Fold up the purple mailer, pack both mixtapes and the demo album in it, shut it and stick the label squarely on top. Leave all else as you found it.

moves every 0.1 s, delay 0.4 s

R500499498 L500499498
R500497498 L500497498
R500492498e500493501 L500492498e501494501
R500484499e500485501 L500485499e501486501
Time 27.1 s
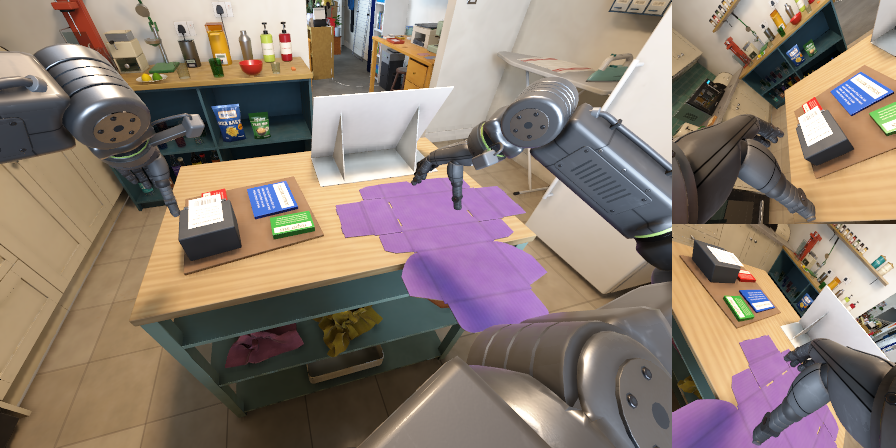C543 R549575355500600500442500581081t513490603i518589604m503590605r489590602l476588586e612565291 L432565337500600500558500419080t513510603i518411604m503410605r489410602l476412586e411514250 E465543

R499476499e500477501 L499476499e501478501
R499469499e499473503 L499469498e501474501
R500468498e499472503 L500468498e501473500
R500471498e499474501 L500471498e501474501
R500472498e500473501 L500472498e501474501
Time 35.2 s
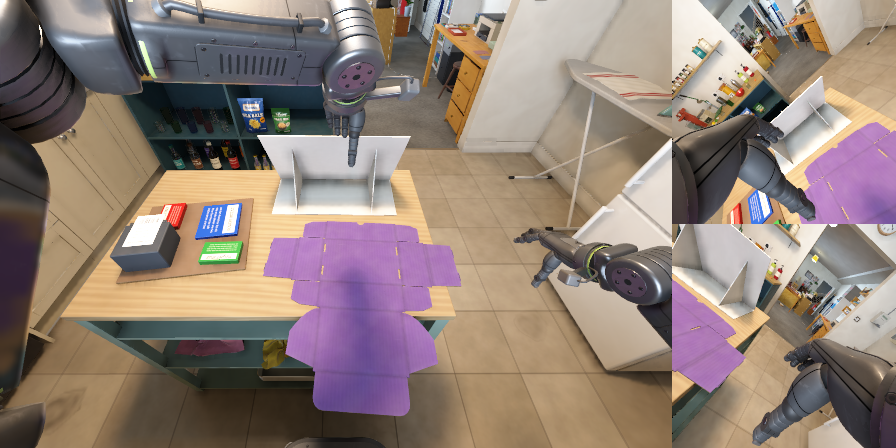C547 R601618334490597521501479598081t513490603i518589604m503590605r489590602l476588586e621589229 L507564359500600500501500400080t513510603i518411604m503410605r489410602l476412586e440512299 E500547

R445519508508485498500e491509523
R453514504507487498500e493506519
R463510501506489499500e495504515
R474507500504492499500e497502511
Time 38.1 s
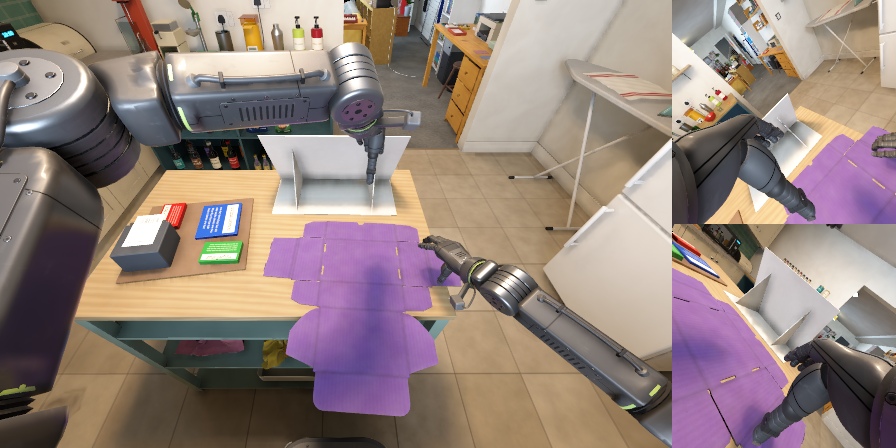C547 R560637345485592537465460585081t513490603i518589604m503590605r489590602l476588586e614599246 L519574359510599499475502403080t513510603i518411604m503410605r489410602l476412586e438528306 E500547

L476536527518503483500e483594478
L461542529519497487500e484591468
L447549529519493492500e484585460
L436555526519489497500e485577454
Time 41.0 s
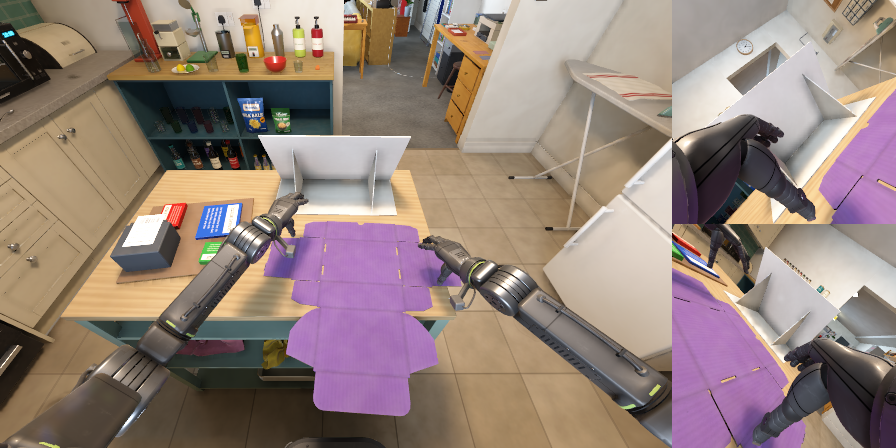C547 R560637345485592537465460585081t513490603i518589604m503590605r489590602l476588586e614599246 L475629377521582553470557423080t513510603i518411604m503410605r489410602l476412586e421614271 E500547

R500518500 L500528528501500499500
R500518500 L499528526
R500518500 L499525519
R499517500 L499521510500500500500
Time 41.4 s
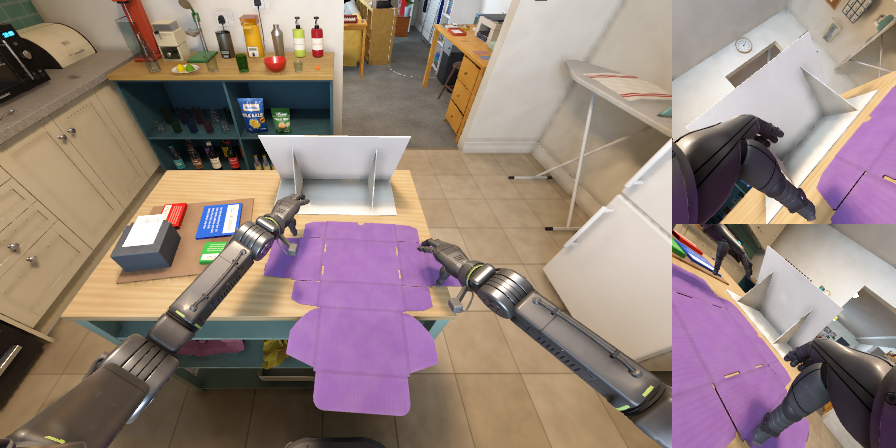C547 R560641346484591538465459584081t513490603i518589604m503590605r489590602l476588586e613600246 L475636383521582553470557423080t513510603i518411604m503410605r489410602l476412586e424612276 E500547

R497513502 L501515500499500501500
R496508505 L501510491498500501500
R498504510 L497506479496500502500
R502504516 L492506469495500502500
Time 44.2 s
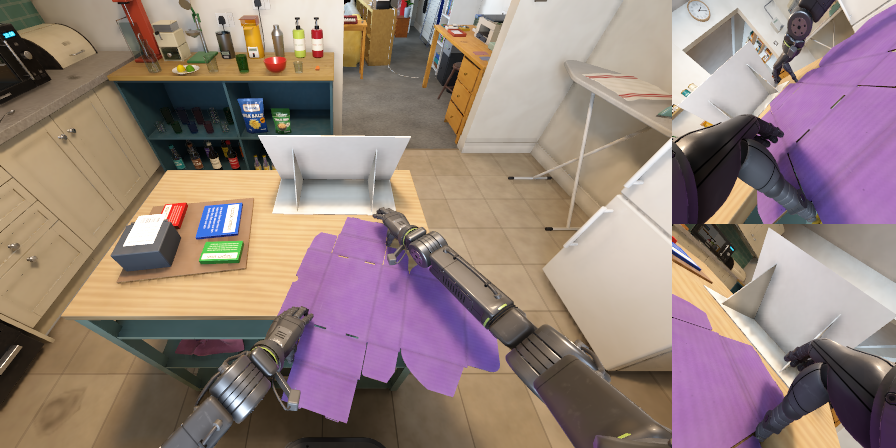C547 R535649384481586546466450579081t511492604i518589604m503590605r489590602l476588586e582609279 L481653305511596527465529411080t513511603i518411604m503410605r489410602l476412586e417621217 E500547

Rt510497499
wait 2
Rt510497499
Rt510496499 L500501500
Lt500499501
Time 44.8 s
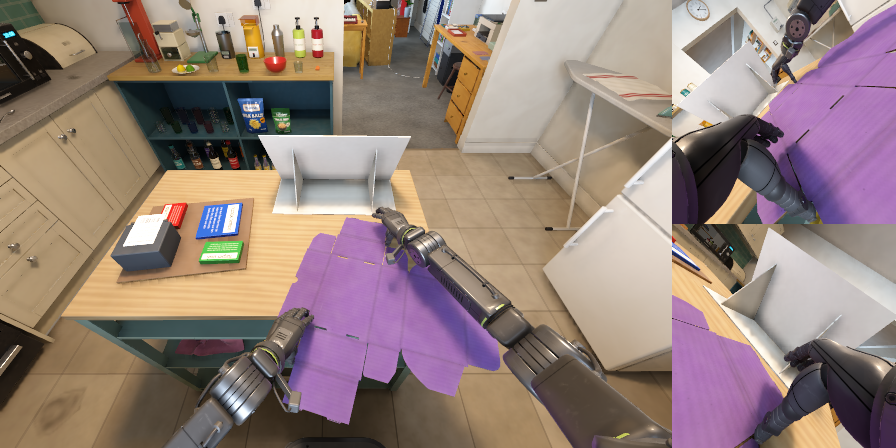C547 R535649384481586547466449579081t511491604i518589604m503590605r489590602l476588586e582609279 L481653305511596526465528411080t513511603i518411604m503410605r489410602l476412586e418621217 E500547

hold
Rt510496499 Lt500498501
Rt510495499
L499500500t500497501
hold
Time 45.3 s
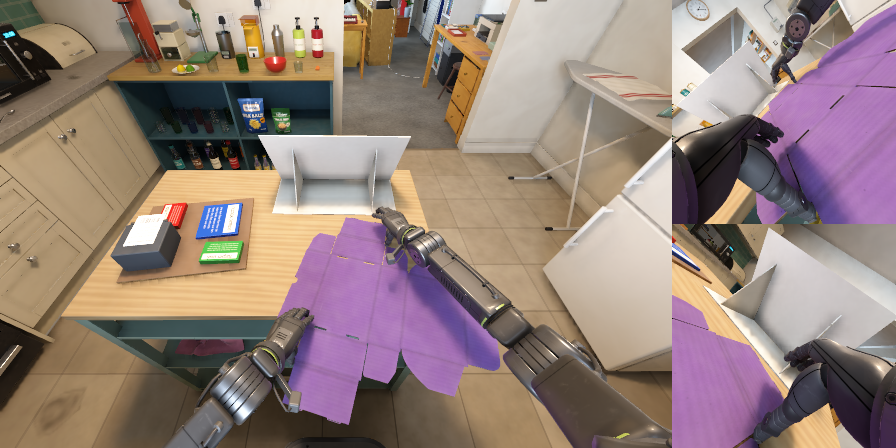C547 R535649384481586547466449579081t512491604i518589604m503590605r489590602l476588586e582609279 L481653305511596526465528411080t513512603i518411604m503410605r489410602l476412586e418621217 E500547

R499504499t510495498
R499503499 L499498500
R501500499t510494498 L498495501t500497501
R503495499t510494498 L496491501
R504488499t510494498 L496485502
R504478498t506495498 L497477502
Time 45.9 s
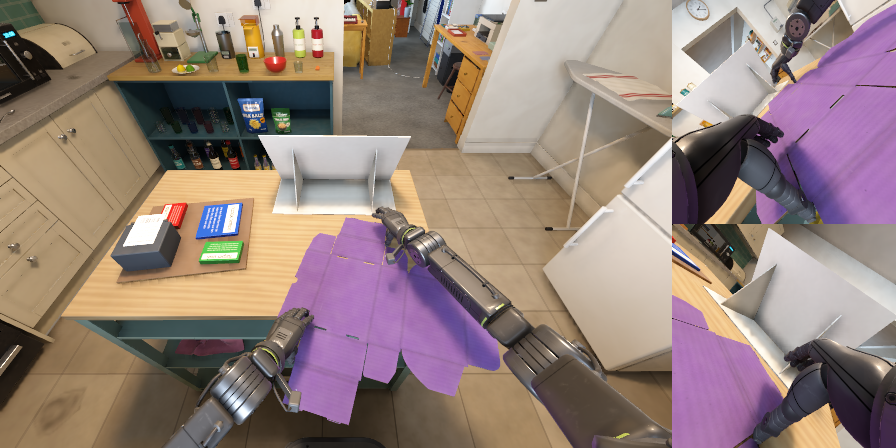C547 R535649384481586547466449579081t512491604i518589604m503590605r489590602l476588586e582609279 L481653305511596526465528411080t513511603i518411604m503410605r489410602l476412586e418621217 E500547

R507474489t499498499 L500474510501500500500t501499500
R511477475499500500500t492503501 L505476524503500499500t500501500
R516486458497500499500t491504502 L510483541504500498500t500502499
R521493446495500499500 L514490555506500498500
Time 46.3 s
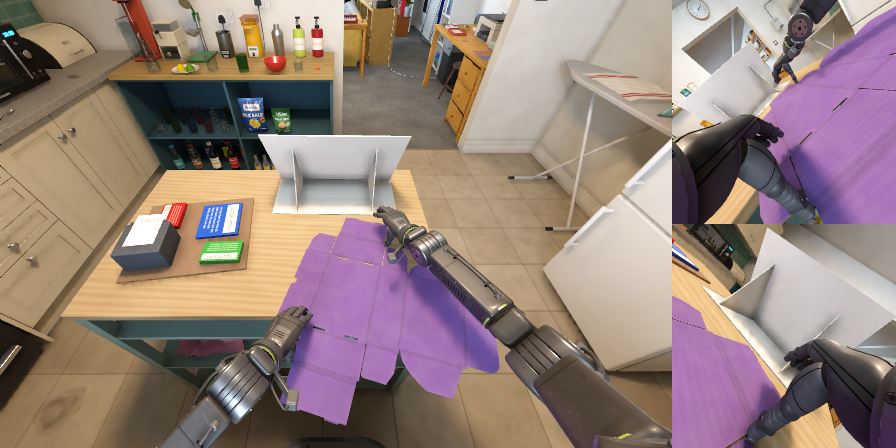C547 R536648384481586547466449579081t521487603i518589604m503590605r489590602l476588586e583609278 L480651305511596526465528411080t512510603i518411604m503410605r489410602l476412586e417620217 E500547

R524498438495500498500t496502501 L517494563506500497500
R524501434494500498500 L518496566507500497500
R524502432494499498500 L518497567507500497500
R524502431494499498500 L517497568508499497500
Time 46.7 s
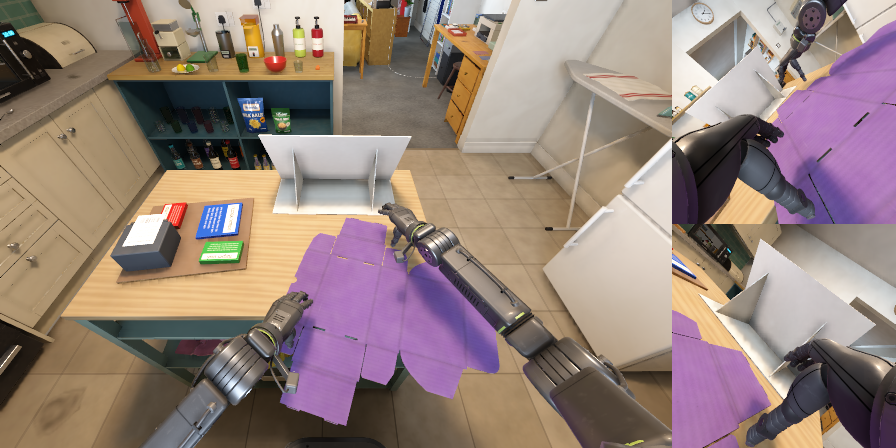C547 R538641379481586547467449579081t518486602i518589604m503590605r489590602l476588586e589610272 L481644310511595528465530411080t513509604i518411604m503410605r489410602l476412586e418622224 E500547

R525502431494499498500 L517497568508499497500
R525503432494500498500 L517497568508500497500
R525503432494500498500 L517497568508500497500
R524503432494500498500 L517497568508500497500
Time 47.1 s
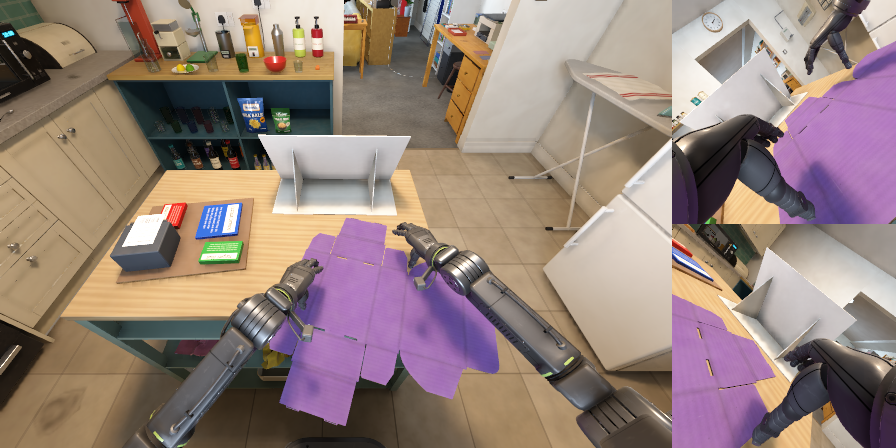C547 R547640357483590541466455583081t513489603i518589604m503590605r489590602l476588586e601610255 L487642334514593534466537414080t512510603i518411604m503410605r489410602l476412586e425625242 E500547

R524503432494499497500 L517497568508500497500
R523502432494499497500 L517497568508500497500
R522504435494499497500 L516498566507500497500
R520506440494500498500 L515499563507499497500
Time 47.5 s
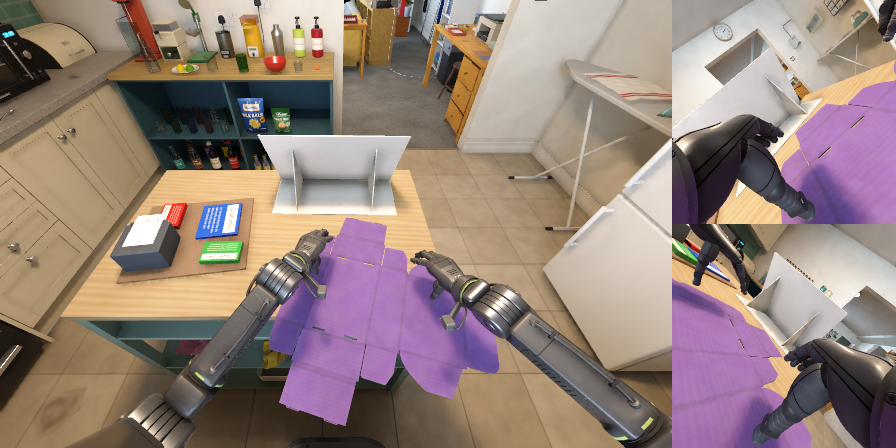C547 R556641334485592536465461585081t513489603i518589604m503590605r489590602l476588586e612603237 L492641357517589542467545417080t512510603i518411604m503410605r489410602l476412586e434624259 E500547

R516510452 L512504551506499498500
R510515469497500499500 L508511534
R505515484 L504514517503500500500
R501511493 L501511506
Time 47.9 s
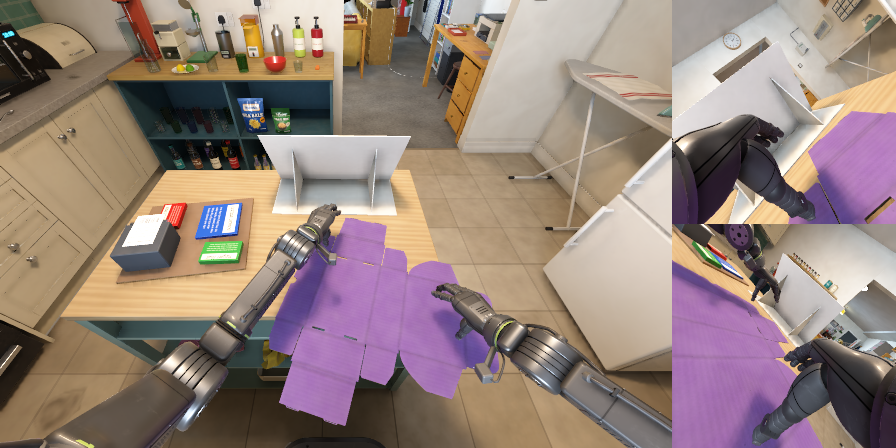C547 R564642312488595530464467587081t513489603i518589604m503590605r489590602l476588586e620589219 L498640380520585549469553421080t512510603i518411604m503410605r489410602l476412586e444617276 E500547

L500506501
hold
hold
L499500499
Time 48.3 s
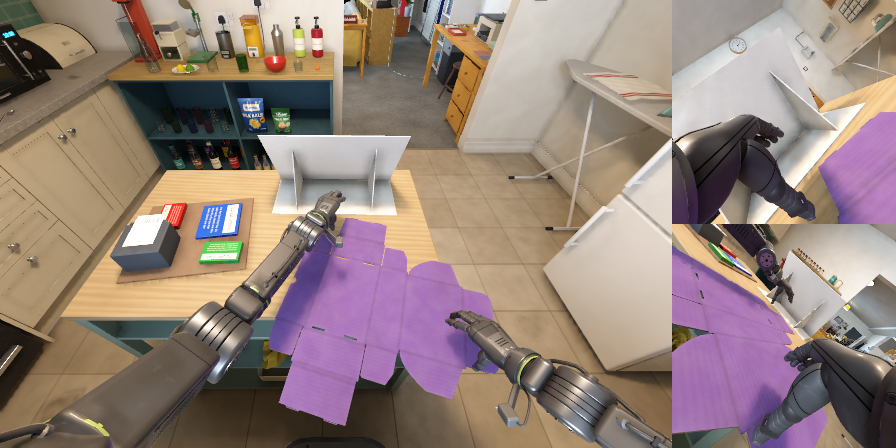C547 R569646300489596527463471588081t513489603i518589604m503590605r489590602l476588586e620583209 L502643395521582553470557424080t512510603i518411604m503410605r489410602l476412586e453608287 E500547

hold
hold
L499499499
hold
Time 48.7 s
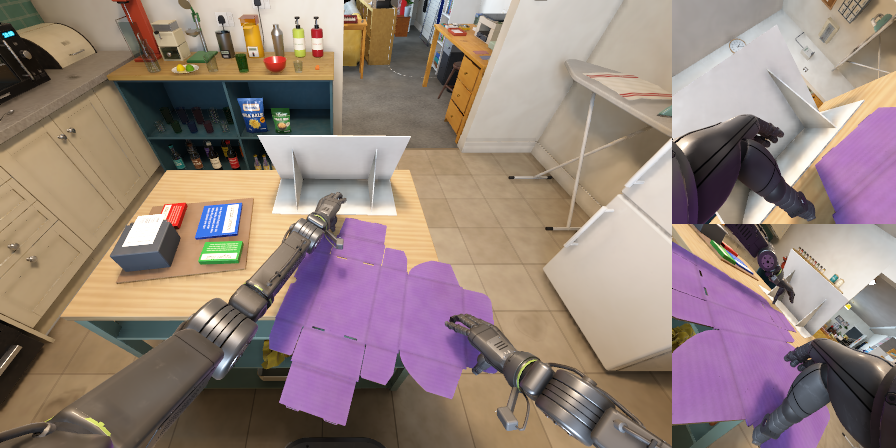C547 R569648299489596526463472589081t513489603i518589604m503590605r489590602l476588586e619584209 L502645395521582554470558424080t512510603i518411604m503410605r489410602l476412586e454607288 E500547

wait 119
R498500498
R496501497
R494504495 L499502498
R492508495 L499505498
R493511497 L500509497
R495511501 L500511496499500500500
R499508509 L497509494e496501499
R504504517 L491505492498500500500
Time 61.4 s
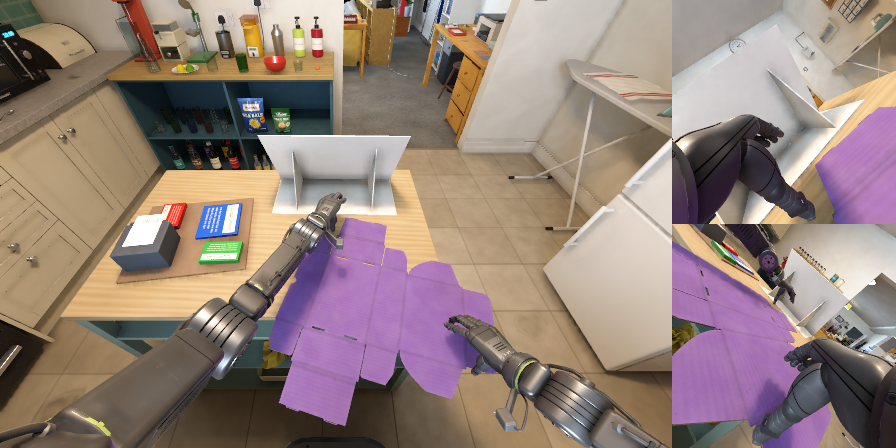C547 R568648299489596526463472589081t513489603i518589604m503590605r489590602l476588586e619584208 L502645395521582554470558424080t512510603i518411604m503410605r489410602l476412586e454607288 E500547

R511501527501500500500 L482502491
R516499534502500501500 L475502491498500500500
R520498542503500501500 L468502489498500501500t499503499
R522497548504500501500 L464502487498500501500t499504499
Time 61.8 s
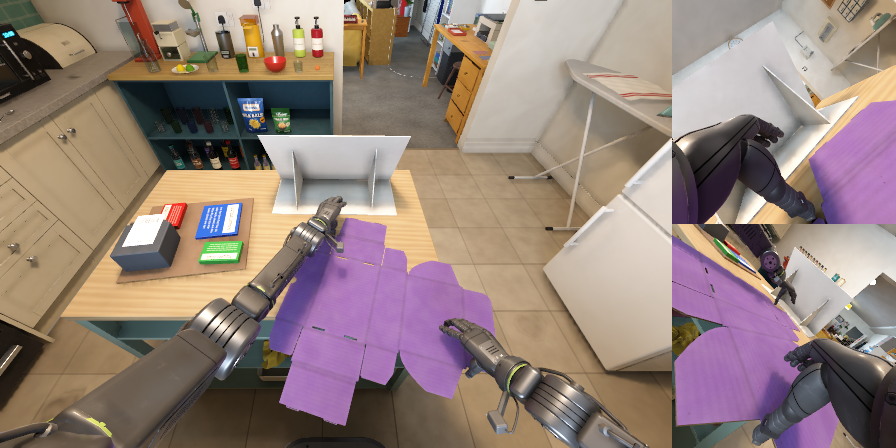C547 R566652299489596526463472589081t513489603i518589604m503590605r489590602l476588586e617588209 L502648394521582553470557424080t512510603i518411604m503410605r489410602l476412586e455607288 E500547

R521496552506500502500 L461502483497500501500
R519496555506500502500 L461502481497500501500t499506498
R514496556506500502500 L461502477496500501500
R510496557506500502500 L462502474496501502500t499506497
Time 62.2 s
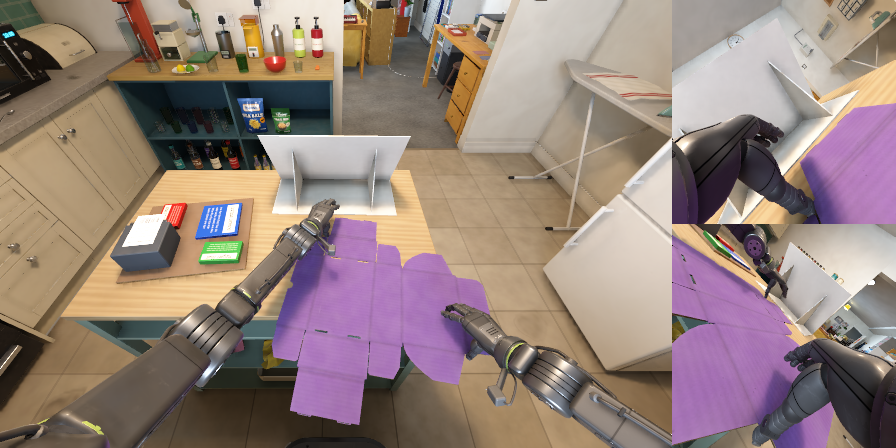C547 R571653310488595527463470588081t513489603i518589604m503590605r489590602l476588586e620588218 L495648392521583552470556423080t513508604i518411604m503410605r489410602l476412586e447609286 E500547

R504496557505500502500 L463503471495501502500
R500497557504501501500 L465503468494501502500t499503499
R495497555 L468503464494500502500t499501500
R490497553502500500500 L469503459494500502500t500499501
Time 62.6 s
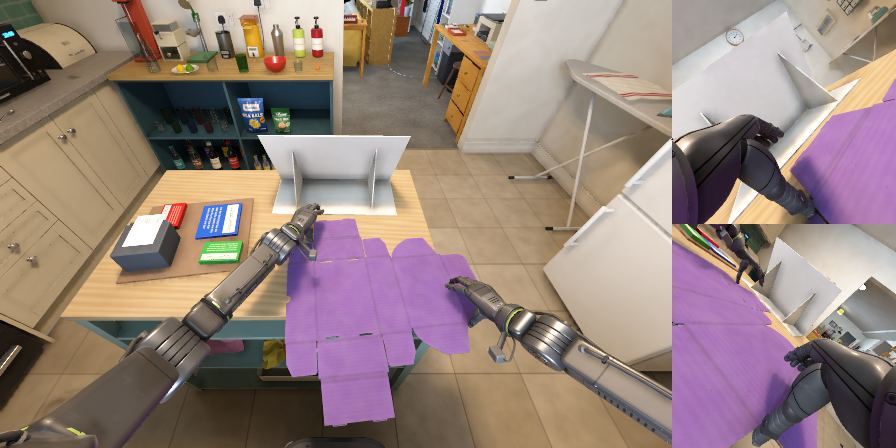C547 R577652328486593533464464586081t512489603i518589604m503590605r489590602l476588586e622588233 L483649386519585549469553421080t513509603i518411604m503410605r489410602l476412586e433612281 E500547

R485496549 L471503454495500502500t500498501
R480496545 L473503449495501502500
R475496539501500500500 L475502443t501499500
R471497534502500500500 L478502438t501501499
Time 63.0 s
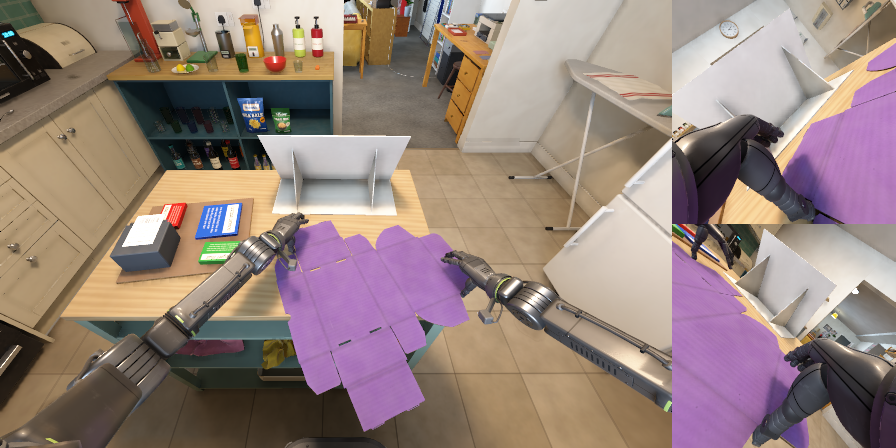C547 R578651347484591537465460585081t512489603i518589604m503590605r489590602l476588586e620589249 L472649376517588544468547418080t513510603i518411604m503410605r489410602l476412586e419612273 E500547

R467497528503500501500 L481501433498500500500
R464498524504500501500 L484501431498500501500
R458498523504500502500t507506503 L487501432496500501500t501501500
R455499524504501502500t507506503 L489502435495500502500
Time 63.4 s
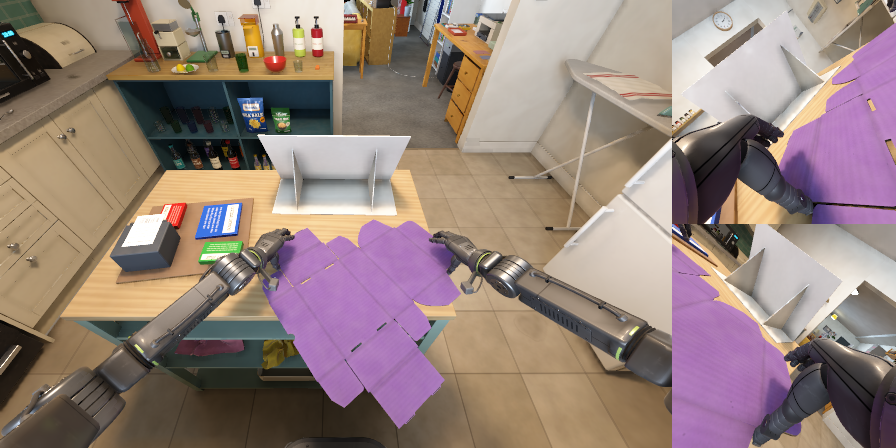C547 R573650363484591538465459584081t512489603i518589604m503590605r489590602l476588586e615589264 L463650360515591539467542415080t512506604i518411604m503410605r489410602l476412586e408612260 E500547

R452499525505501502500t506505502 L492503439494500502500t501501500
R450499527506501502500 L495504443494500502500t500503500
R448499528506500502500 L499504448495500502500
R445499528506500503500 L501504452495501502500
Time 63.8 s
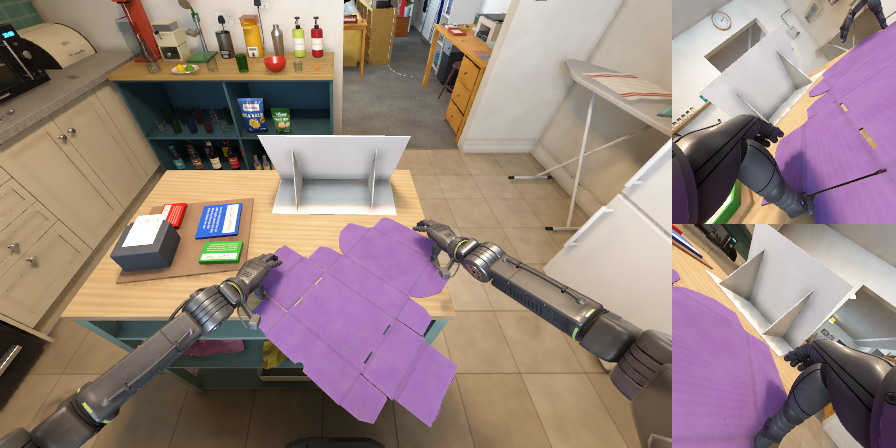C547 R562650372483590541465456582081t510487602i518589604m503590605r489590602l476588586e606595271 L457650338514592537467539414080t513507603i518411604m503410605r489410602l476412586e399611242 E500547

R445499527506500503500t502500500 L503503458496501502500
R446499525506501502500 L504502464496500501500t501499500
R452499521505501502500t501499500 L505501470
R458499517504501501500t501498500 L505500475498500501500t500501500
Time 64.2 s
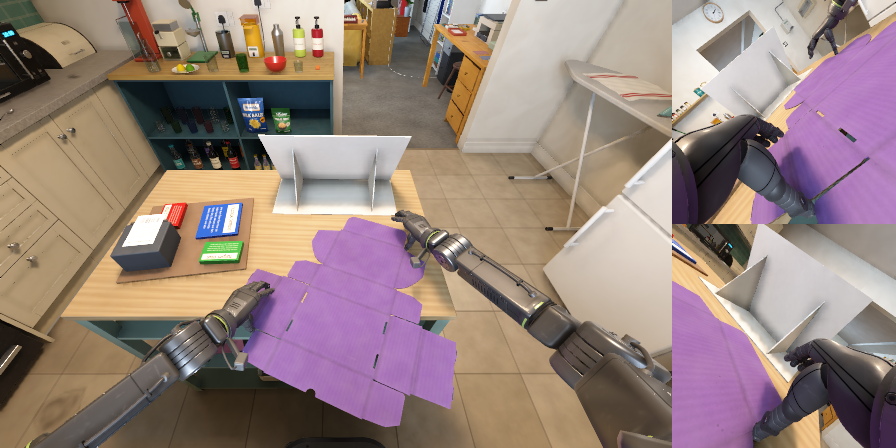C547 R547649382481587546466450580081t514492604i518589604m503590605r489590602l476588586e593603278 L456652319512594531466533412080t513509603i518411604m503410605r489410602l476412586e395607228 E500547

R472496512503500501500t500498499 L503498482
R485493507502500501500 L502495488
R496485501 L500490493
R501478495501499500500t499499500 L499486495
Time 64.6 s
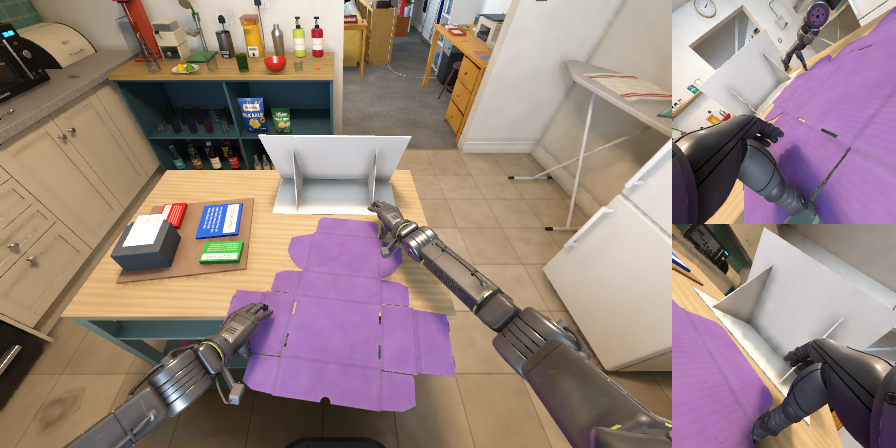C547 R530648391479583551468445577081t514492604i518589604m503590605r489590602l476588586e577606285 L457653306511596527465529411080t513509603i518411604m503410605r489410602l476412586e394604219 E500547

R505479479499495498500t498499500 L499483495500502500500
R507484461497490497500e550492485 L500481496500506500500
R509493443495485495500e562487479 L503486495499511500500
R510499432494482495500e566481477 L504492494499517501500
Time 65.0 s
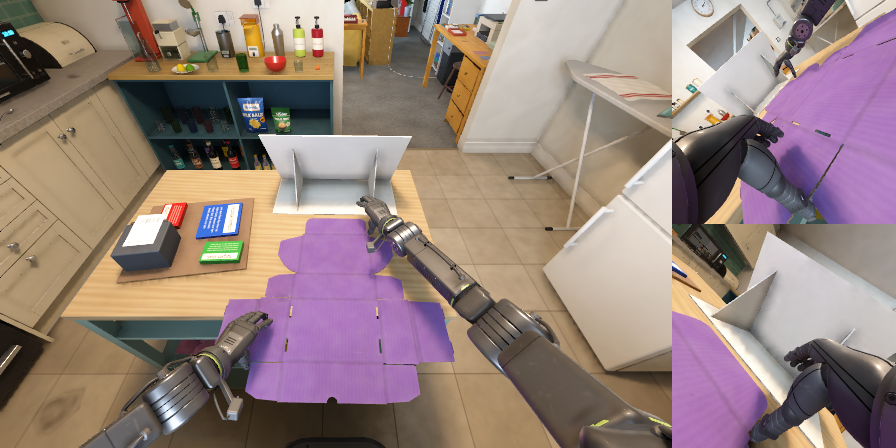C547 R523646394478582553468442575081t514490603i518589604m503590605r489590602l476588586e570606288 L458651301510596526465528411080t513511603i518411604m503410605r489410602l476412586e394603215 E500547

R510504427494481494500e563476476 L505498493499520501500
R510506425493480494500e558470478 L505500493499522501500
R510506425493480494500e552465480 L505501492499522501500
R510505425493480494500e547461482 L504501492498522501500
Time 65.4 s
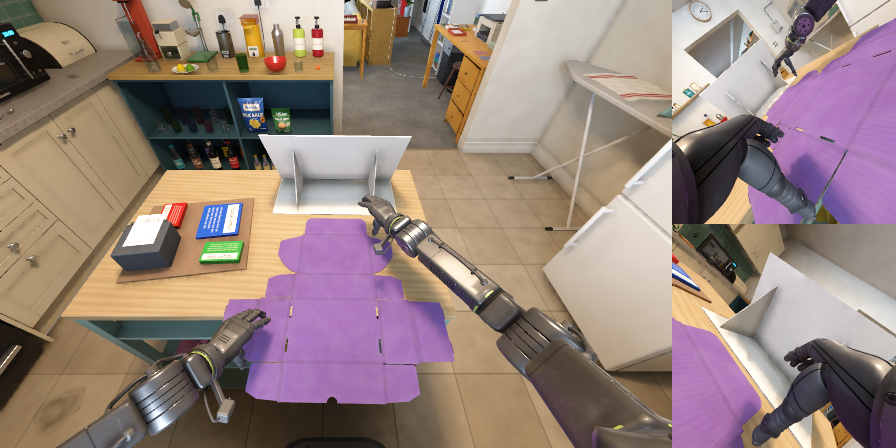C547 R524640387477583551462444574081t513489603i518589604m503590605r489590602l476588586e583605283 L457646300511596525462528412080t513510603i518411604m503410605r489410602l476412586e389598218 E500547

R510504425493481494500 L504501492498522501500
R510504425492481494500 L504501492498523501500
R510504425492481494500 L504501493499523501500
R510504426493480494500 L504500493499523501500
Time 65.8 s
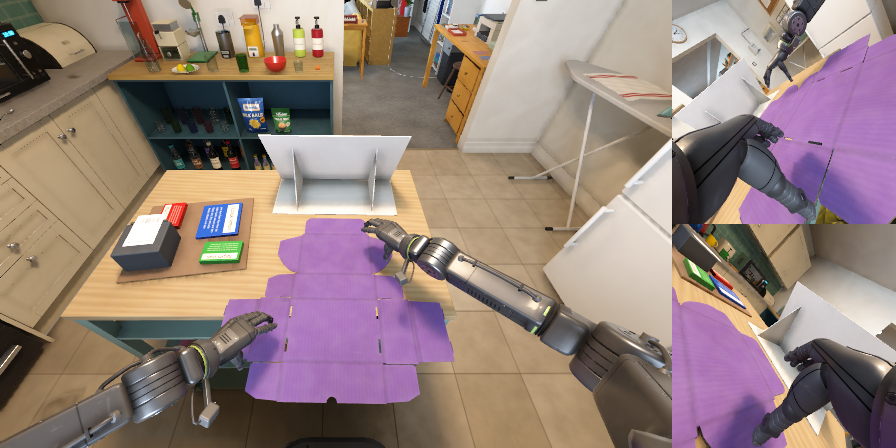C547 R528641361473588539441453566081t512489603i518589604m503590605r489590602l476588586e602598275 L459646298516597521440526424080t513510603i518411604m503410605r489410602l476412586e382589227 E500547

R510504426493481494500 L504501493499522501500
R509504426493481494500 L504500493499522501500
R509504425493481494500 L504500493499519501500
R508504427493481494500 L504499494499516501500
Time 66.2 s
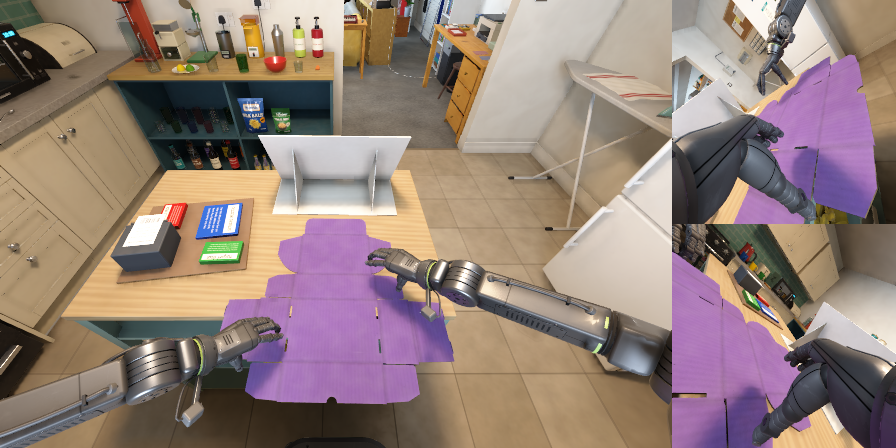C547 R531643337473592527425462555081t512489603i518589604m503590605r489590602l476588586e615586269 L461647295519597514422524442080t513510603i518411604m503410605r489410602l476412586e378581238 E500547

R506503437493484495500 L503500496499511501500
R504502450494487496500
R502501468
R501501483
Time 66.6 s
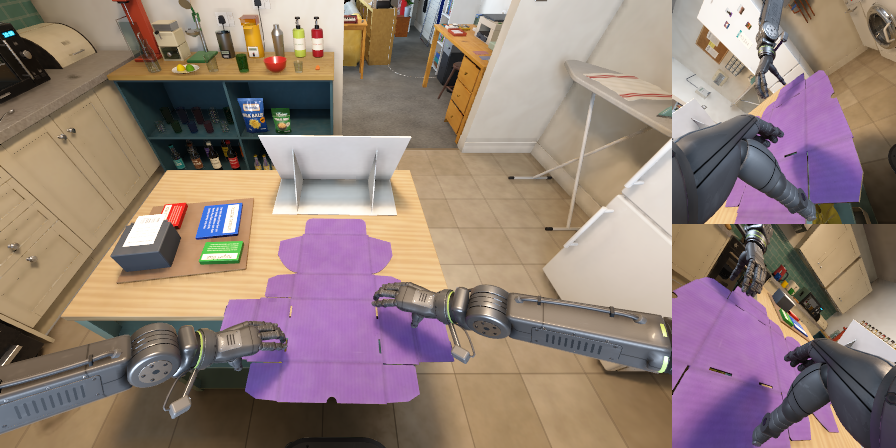C547 R535644313476596516413471539081t512489603i518589604m503590605r489590602l476588586e622573264 L462647293520598509410522463080t513510603i518411604m503410605r489410602l476412586e377576246 E500547

R500501493499498499500
hold
hold
hold
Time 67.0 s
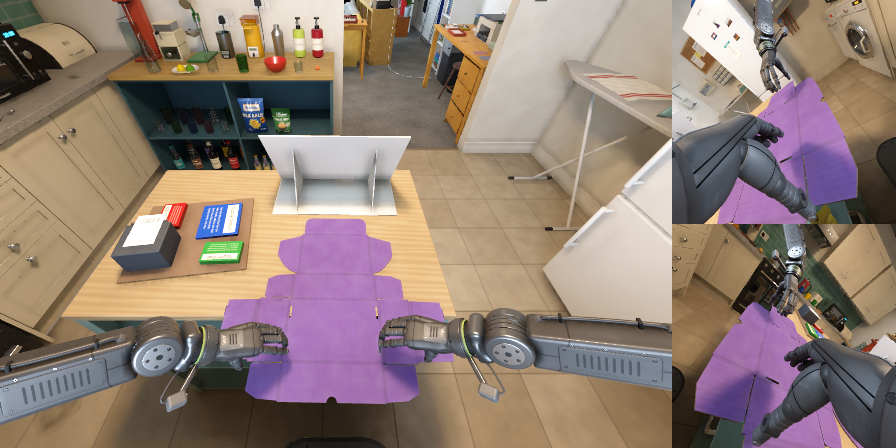C547 R537645295479597507406478526081t512489603i518589604m503590605r489590602l476588586e625567262 L463647292520598506406521471080t513510603i518411604m503410605r489410602l476412586e377576248 E500547

hold
hold
L501499498
hold
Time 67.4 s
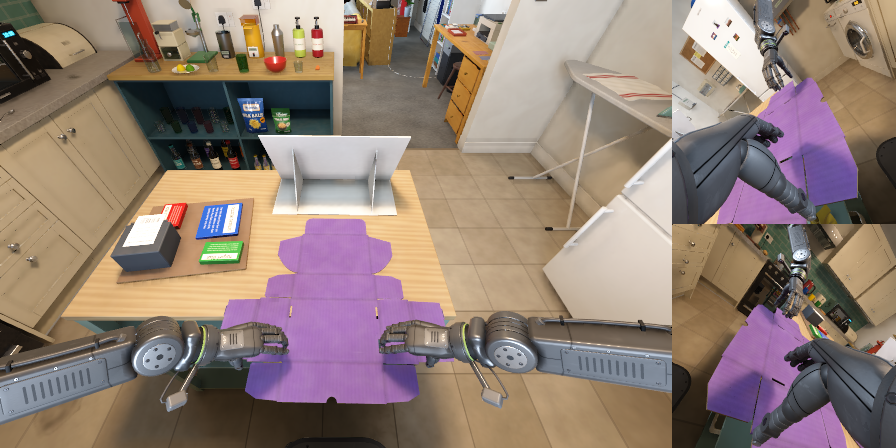C547 R537646294480598505405479525081t512489603i518589604m503590605r489590602l476588586e625567262 L463647292520598506406521471080t513510603i518411604m503410605r489410602l476412586e377577248 E500547

hold
hold
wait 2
Re501507493
Re502512487
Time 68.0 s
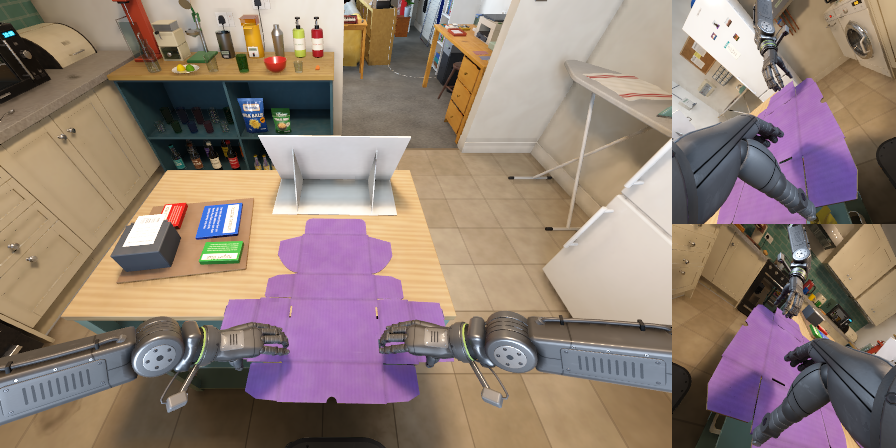C547 R537646294480598505405479525081t512489603i518589604m503590605r489590602l476588586e625567262 L463647292520598506406521471080t513510603i518411604m503410605r489410602l476412586e377577248 E500547

Re502516483
Re502515483
Re501515484
Re500515484
Re499516484
Re499516484
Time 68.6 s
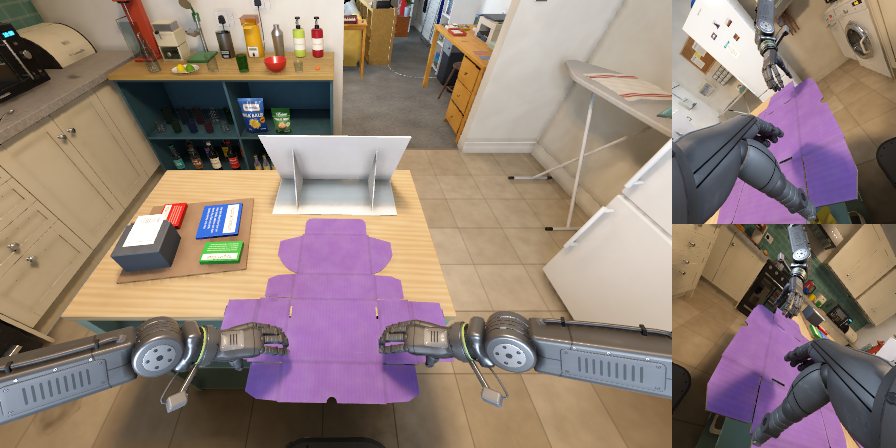C547 R537646294480598505405479525081t512489603i518589604m503590605r489590602l476588586e625570258 L463647292520598506406521471080t513510603i518411604m503410605r489410602l476412586e377577248 E500547

Re498516484
hold
hold
hold
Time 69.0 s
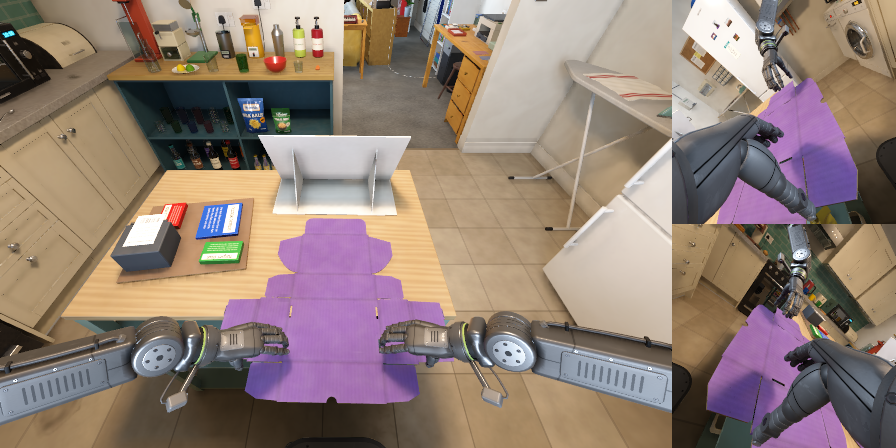C547 R537645294480598505405479525081t512489603i518589604m503590605r489590602l476588586e625575253 L463647292520598506406521471080t513510603i518411604m503410605r489410602l476412586e377577248 E500547

hold
hold
R500502499 L500502499
R499506498 L500505500
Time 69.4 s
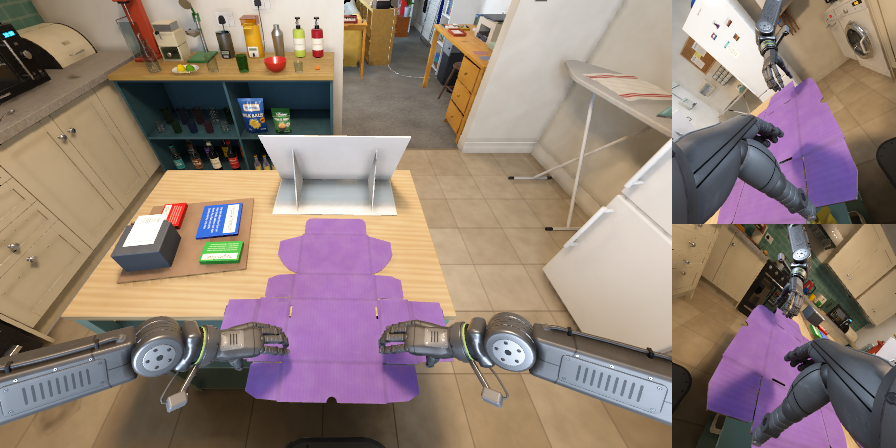C547 R537646294480598505405479525081t512489603i518589604m503590605r489590602l476588586e625579249 L463647292520598506406521471080t513510603i518411604m503410605r489410602l476412586e377577248 E500547

R498513498500501500500 L499511501500501500500
R496519497500502500500 L499516502500502500500
R496523498 L499519502
R496522498 L500520502
R496520500502501500500 L501518501502501500500
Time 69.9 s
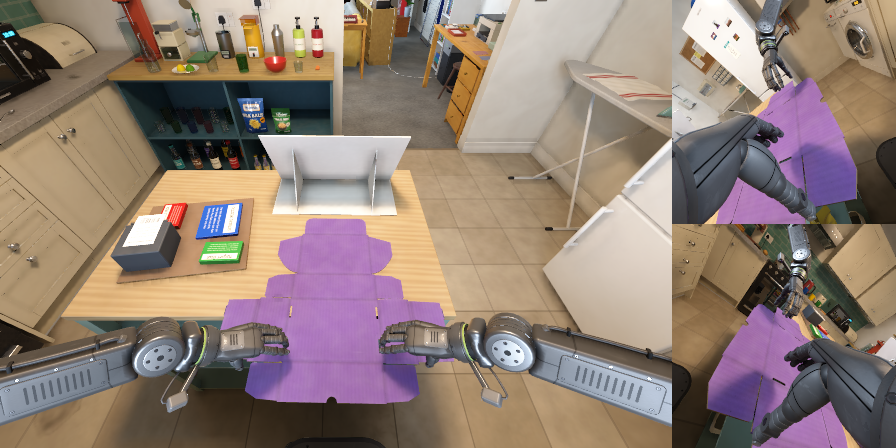C547 R537646294480598505406479525081t512489603i518589604m503590605r489590602l476588586e625579249 L463647292520598506406521471080t513510603i518411604m503410605r489410602l476412586e377577248 E500547

R497517500504501500500 L502516501504501500500
R497515501509500500500 L502514501509500500500
R498513501512500500500 L502513501512500500500
R498511502513500500500 L502511502512500500500
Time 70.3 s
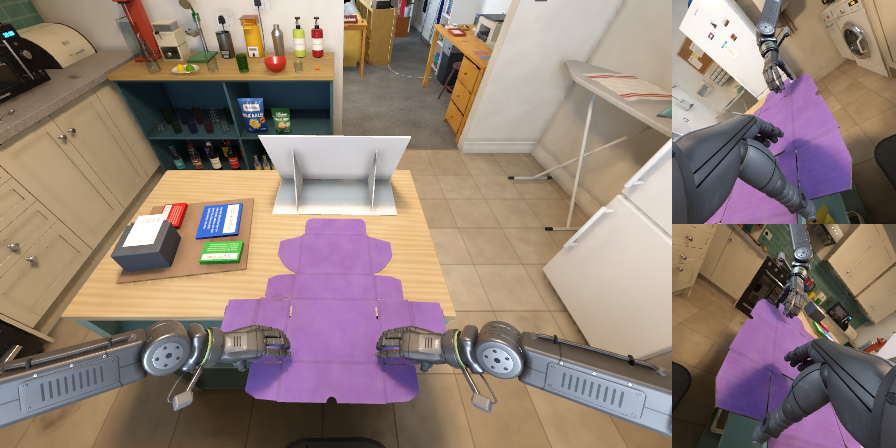C547 R536653293480598506406479527081t512489603i518589604m503590605r489590602l476588586e623584249 L463653293520598505406521473080t513510603i518411604m503410605r489410602l476412586e379580249 E500547

R499508505511500500500 L502508504511500500500
R499504509 L502504508
R500500514 L502500513504499500500
R500497519501499500500t500501500 L501498518
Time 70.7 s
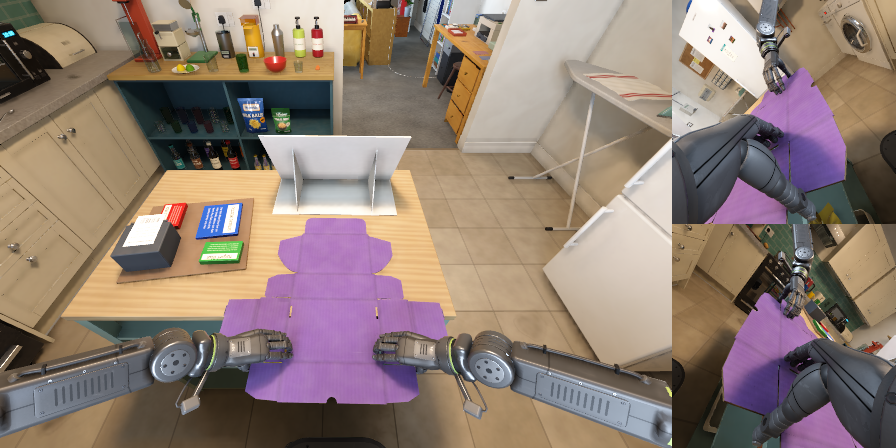C547 R535659294479597513406477525081t512489603i518589604m503590605r489590602l476588586e621587248 L464659294520597513406523475080t513510603i518411604m503410605r489410602l476412586e380583249 E500547

R501496522 L501496520500499500500
R501495522498499500500 L501495521498499500500t499499500
R501494521496500500500 L501494520495499500500
R501493519492500500500 L500493518492500500500
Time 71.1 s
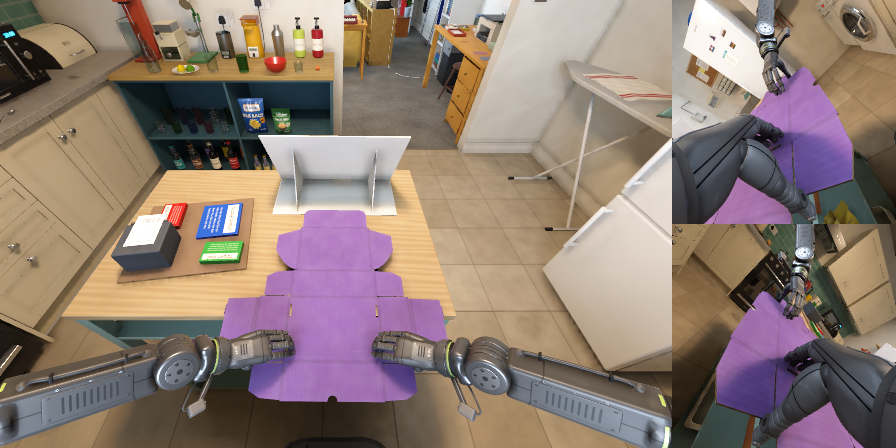C547 R534661297479595522406474523081t513488603i518589604m503590605r489590602l476588586e620589248 L464661297520595522406525477080t513511603i518411604m503410605r489410602l476412586e381586249 E500547

R501492518490500500500 L500492517490500500500
R500492517490500500500 L500492517490500500500t498500500
R500493516491500500500t499501500 L500493516492500500500
R500493513494500500500 L500494513494500500500t499500500
